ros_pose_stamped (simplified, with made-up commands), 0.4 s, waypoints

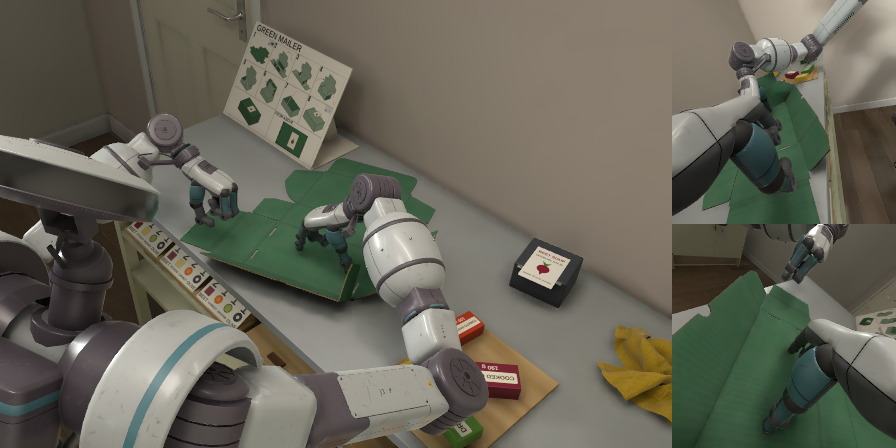R 757 -30 17, 0 1 -100, 14 99 1, 84, tips 20 -14 152, 20 127 153, 9 54 91. L 686 197 70, -17 -25 -95, -11 97 -24, 2, tips 24 -29 133, 30 -52 80, 7 -50 80. Base. Camera -271 -556 1059, 70 34 -63, 45 -89 2
right_pose: {position: {x: 0.7571, y: -0.0301, z: 0.0174}, orientation: {x: -0.068, y: -0.998, z: -0.004, w: 0.002}}
right_gripper: {position: 0.0837}
right_thumb: {thumb_x: 0.0201, thumb_y: -0.0138, thumb_z: 0.1517}
right_index: {index_x: 0.0202, index_y: 0.1268, index_z: 0.1532}
right_middle: {middle_x: 0.0086, middle_y: 0.0538, middle_z: 0.0913}
left_pose: {position: {x: 0.6861, y: 0.1967, z: 0.0700}, orientation: {x: 0.042, y: -0.987, z: 0.125, w: 0.093}}
left_gripper: {position: 0.0016}
left_thumb: {thumb_x: 0.0242, thumb_y: -0.0292, thumb_z: 0.1327}
left_index: {index_x: 0.0299, index_y: -0.0522, index_z: 0.0800}
left_middle: {middle_x: 0.0075, middle_y: -0.0501, middle_z: 0.0802}
base: {forward: 0.0000, left: 0.0000, turn_left: 0.000}

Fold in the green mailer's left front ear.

right_pose: {position: {x: 0.7581, y: -0.0318, z: -0.0087}, orientation: {x: -0.068, y: -0.998, z: -0.002, w: 0.007}}
right_gripper: {position: 0.0802}
right_thumb: {thumb_x: 0.0211, thumb_y: -0.0101, thumb_z: 0.1527}
right_index: {index_x: 0.0212, index_y: 0.1256, index_z: 0.1538}
right_middle: {middle_x: 0.0086, middle_y: 0.0539, middle_z: 0.0910}
left_pose: {position: {x: 0.6708, y: 0.2050, z: 0.0663}, orientation: {x: 0.037, y: -0.984, z: 0.130, w: 0.113}}
left_gripper: {position: 0.0015}
left_thumb: {thumb_x: 0.0240, thumb_y: -0.0285, thumb_z: 0.1336}
left_index: {index_x: 0.0298, index_y: -0.0518, index_z: 0.0800}
left_middle: {middle_x: 0.0076, middle_y: -0.0499, middle_z: 0.0799}
base: {forward: 0.0001, left: 0.0000, turn_left: 0.000}
